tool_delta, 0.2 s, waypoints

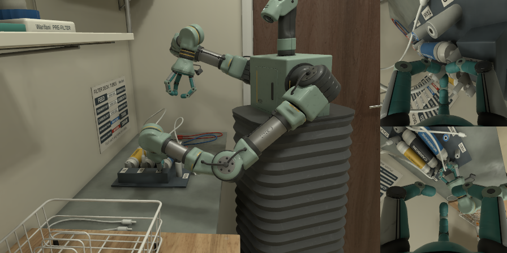R -68 220 1243, -31 95 -9, 23 -1 -97, 33, tips 0 -24 133, 21 12 133, -21 12 132. L -141 465 1209, 4 63 78, -4 78 -63, 13, tips 0 13 130, 11 -8 130, -14 -8 131. Base. Camera 552, -2 27 96, 100 6 0

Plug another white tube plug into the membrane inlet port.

R500501500500500500500t500499500i500500500m500500500 L500504503500500500488t500498500i488504491m517504489 B500500501
